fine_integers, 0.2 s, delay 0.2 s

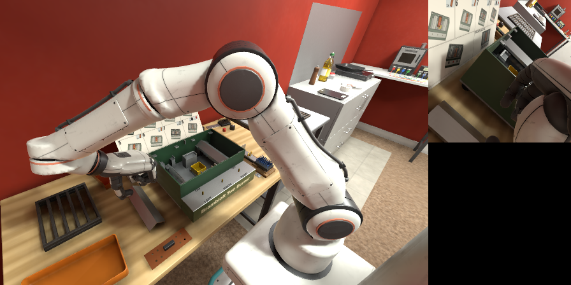R 522 250 887, -5 -14 -99, 14 -98 13, 34, tips 22 28 162, 22 105 163, 9 61 105, -14 57 93, -31 56 84. Base. Camera 37 399 1401, 58 -58 -57, -67 -74 7
52179,25003,88679,29938,2080,-888,3359,2195,2829,16150,2184,10491,16277,873,6144,10526,-1392,5733,9345,-3062,5587,8449,0,0,0

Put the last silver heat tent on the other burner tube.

52252,25215,84537,30569,-446,-150,3351,2252,2816,16135,2163,10499,16279,874,6146,10537,-1398,5734,9345,-3035,5589,8463,1,6,-2
